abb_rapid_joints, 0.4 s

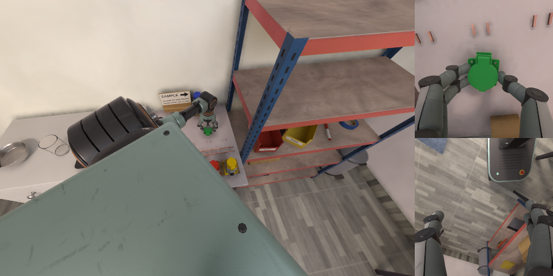R joints -46 9 138 6 -91 -83, 182 -255 99, 1 0 -100, 0 100 0, 126, tips 0 -75 146, 12 74 147, -12 74 147. L joints 8 33 72 33 -83 -50, 440 482 39, 0 0 -100, -76 65 0, 40, tips 0 29 146, 12 -28 147, -12 -28 147. Torso joints 927. Base. Head 51 57. Camera 95 55 795, 34 42 -84, 78 -63 0
T_ROB_R: MoveAbsJ [-45.5,9.2,137.7,6.3,-91.4,-83.2], vmax, fine, tool0;
T_ROB_R: g_MoveTo 126.1;
T_ROB_R: Set_thumb [0.0,-74.9,145.6];
T_ROB_R: Set_index [11.5,73.6,146.7];
T_ROB_R: Set_middle [-11.5,73.6,146.7];
T_ROB_L: MoveAbsJ [7.9,33.4,72.5,33.4,-83.3,-50.0], vmax, fine, tool0;
T_ROB_L: g_MoveTo 39.6;
T_ROB_L: Set_thumb [0.0,28.5,146.0];
T_ROB_L: Set_index [11.5,-28.4,147.0];
T_ROB_L: Set_middle [-11.5,-27.9,147.1];
Set_torso [927.3];
Set_base [0.0,0.0,0.0];
Set_head [51.2,57.3];

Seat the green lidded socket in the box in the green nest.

T_ROB_L: MoveAbsJ [7.0,34.5,75.2,34.4,-84.9,-48.8], vmax, fine, tool0;
T_ROB_L: g_MoveTo 21.6;
T_ROB_L: Set_thumb [0.0,16.0,142.3];
T_ROB_L: Set_index [11.5,-18.0,144.6];
T_ROB_L: Set_middle [-11.5,-17.6,144.8];
Set_head [51.1,57.3];
